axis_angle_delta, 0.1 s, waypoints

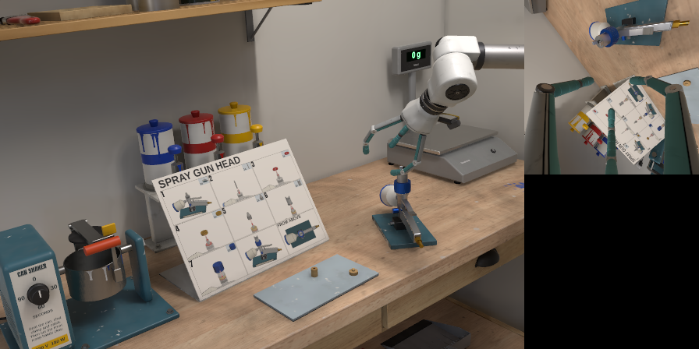R 627 -295 1133, 69 -12 -72, -18 93 -32, 80, tips 0 -46 200, 40 23 200, -40 23 200. Base. Camera -165 798 1569, 71 -62 -33, -68 -73 -8

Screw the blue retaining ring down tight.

position: 0.0 0.2 0.1; rotation: -0.24 -0.56 0.79 1.5; gripper: 8.0; thumb: 0.0 0.0 0.0; index: 0.0 0.0 0.0; middle: 0.0 0.0 0.0
base: 0.0 -0.1 0.0
